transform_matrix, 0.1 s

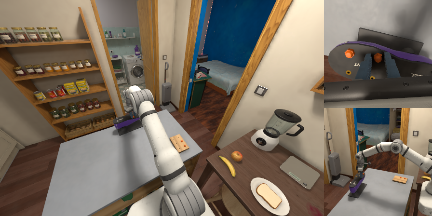R 754 14 153, -1 0 -100, -36 93 0, 25. Base. Camera 1 111 791, 71 -36 -61, -45 -89 0
matrix: -0.934 -0.358 -0.006 0.754 -0.358 0.934 0.000 0.014 0.005 0.002 -1.000 0.153; gripper: 0.025
base: 0.000 0.000 0.000

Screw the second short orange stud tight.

matrix: -0.883 -0.470 -0.006 0.754 -0.470 0.883 -0.001 0.014 0.006 0.002 -1.000 0.153; gripper: 0.030
